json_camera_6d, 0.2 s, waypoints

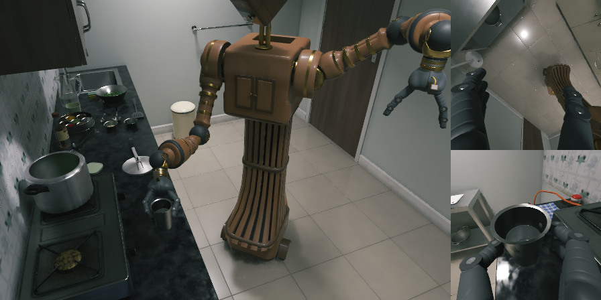R -221 225 1119, 16 79 -59, -99 10 -14, 53, tips 0 -40 145, 23 31 147, 0 31 147, -23 30 146. L 569 -104 969, 1 84 55, -91 -22 34, 126, tips 0 76 145, 23 -74 147, 0 -74 147, -23 -74 147. Camera 983, -1 -84 -55
{"right": {"position": [-0.221, 0.225, 1.119], "rotation": [0.052, -0.599, -0.799, -0.986, 0.096, -0.136], "gripper": 0.053, "thumb": [0.000, -0.040, 0.145], "index": [0.023, 0.031, 0.147], "middle": [0.000, 0.031, 0.147], "ring": [-0.023, 0.030, 0.146]}, "left": {"position": [0.569, -0.104, 0.969], "rotation": [-0.405, 0.503, -0.763, -0.914, -0.215, 0.343], "gripper": 0.126, "thumb": [0.000, 0.076, 0.145], "index": [0.023, -0.074, 0.147], "middle": [0.000, -0.074, 0.147], "ring": [-0.023, -0.074, 0.147]}}

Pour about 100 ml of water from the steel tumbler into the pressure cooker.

{"right": {"position": [-0.294, 0.154, 1.114], "rotation": [-0.024, -0.599, -0.800, -0.998, -0.025, 0.049], "gripper": 0.039, "thumb": [0.000, -0.021, 0.141], "index": [0.023, 0.022, 0.145], "middle": [0.000, 0.019, 0.144], "ring": [-0.023, 0.019, 0.144]}, "left": {"position": [0.568, -0.103, 0.969], "rotation": [-0.406, 0.502, -0.763, -0.914, -0.216, 0.344], "gripper": 0.126, "thumb": [0.000, 0.076, 0.145], "index": [0.023, -0.074, 0.147], "middle": [0.000, -0.074, 0.147], "ring": [-0.023, -0.074, 0.147]}}
